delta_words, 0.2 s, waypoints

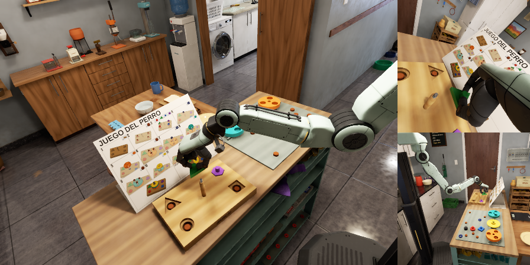R -95 584 575, -4 100 1, -97 -5 22, 4, tips 22 39 128, 24 70 131, 8 54 76, -13 52 67. Base. Camera 1590, -8 59 80, 99 13 0

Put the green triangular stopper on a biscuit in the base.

R left 44 up 3 near 45 ccw 1 tipleft 1 close 4t501507498i501494497m500499501r500500500 B500500500
